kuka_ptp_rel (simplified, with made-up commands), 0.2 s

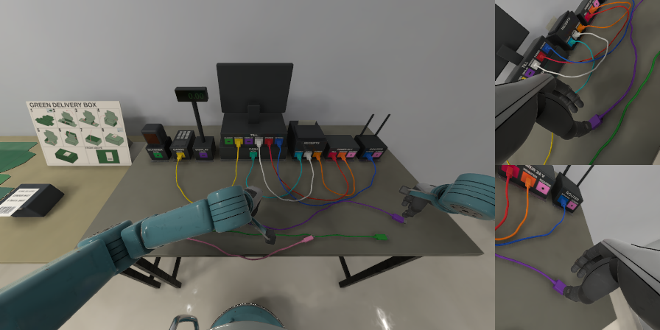R joints 57 91 -72 120 39 -65 86, 406 -496 59, -3 -3 -100, 76 -64 0, 28, tips 15 25 124, 22 69 126, 4 69 125. L joints 48 14 -67 122 14 -101 54, 393 -12 59, 1 4 -100, -93 36 0, 29, tips 15 -25 124, 21 -69 125, 4 -69 125. Torso joints 313. Base. Head 0 46. Camera 147 0 521, 70 0 -72, 0 -100 0

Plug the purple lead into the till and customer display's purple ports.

R: PTP_REL {A1 -2.63, A2 -1.93, A3 -1.98, A4 -2.20, A5 -4.52, A6 3.10, A7 3.04}
R: GRIP(29.7)
L: PTP_REL {A1 -2.42, A2 1.19, A3 -1.79, A4 -2.28, A5 -2.69, A6 4.40, A7 0.27}
L: GRIP(29.0)
